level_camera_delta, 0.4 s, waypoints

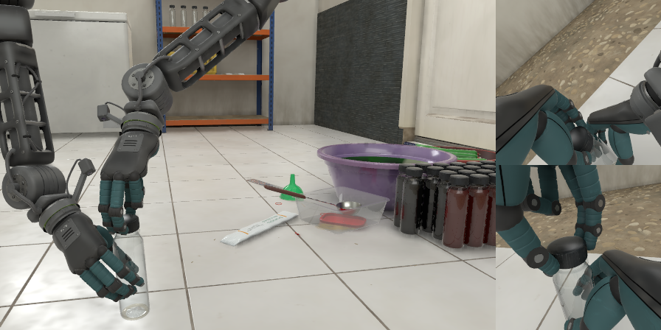R -185 306 637, 64 72 27, 32 7 -94, 35, tips 14 20 124, 20 69 125, 3 71 125, -13 66 121. L -193 210 629, 0 100 2, 8 -2 100, 32, tips 14 -24 124, 24 -69 125, 6 -72 126, -10 -42 56. Base. Camera 380, 0 19 98, 100 0 0

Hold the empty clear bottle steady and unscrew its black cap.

R500500500500500500485t503539486i500481494m501487496r501493498 L502501499498474499485t504484496i498507498m500511496r500498500 B500500500
